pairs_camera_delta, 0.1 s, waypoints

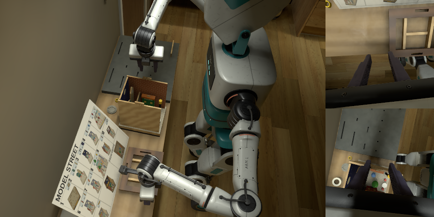R -61 -173 1275, 0 28 96, 100 8 -3, 48. L -57 330 1127, -6 58 82, 5 -81 58, 45. Base. Camera 1207, 6 -57 -82

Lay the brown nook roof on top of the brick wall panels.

R: position x=+9 y=-18 z=+25 rotation rx=-1.0 ry=-2.5 rz=-8.8 grip=-4 | L: position x=-6 y=+3 z=+64 rotation rx=+0.3 ry=-1.0 rz=-1.1 | base forward=+0 left=+0 turn_left=+0.0
